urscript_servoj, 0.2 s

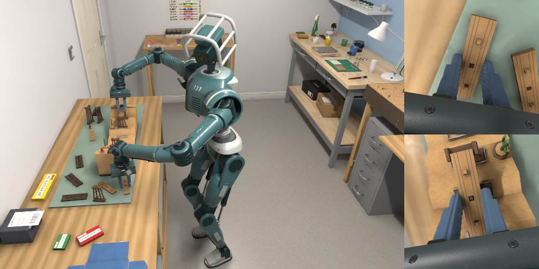R joints 108 69 -111 102 -72 71 -46, 457 -311 154, 8 30 -95, 96 -27 -1, 25. L joints 75 35 -88 79 -101 81 132, 534 197 24, 1 -1 -100, 100 -4 1, 25. Torso joints 454. Base. Camera 598 1407 1047, -29 -79 -54, -94 35 0
servoj([1.8798, 1.2011, -1.9454, 1.7734, -1.2525, 1.2450, -0.7959]) # right
rq_move(197) # right
servoj([1.3050, 0.6120, -1.5292, 1.3707, -1.7606, 1.4066, 2.2969]) # left
rq_move(196) # left
set_torso([0.454])
set_base([0.000, 0.000, 0.0000])

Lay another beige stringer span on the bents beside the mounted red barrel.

servoj([1.8800, 1.2017, -1.9444, 1.7749, -1.2531, 1.2458, -0.7947]) # right
rq_move(210) # right
servoj([1.3053, 0.6132, -1.5292, 1.3725, -1.7606, 1.4066, 2.2975]) # left
rq_move(210) # left
set_base([0.000, 0.000, -0.0003])
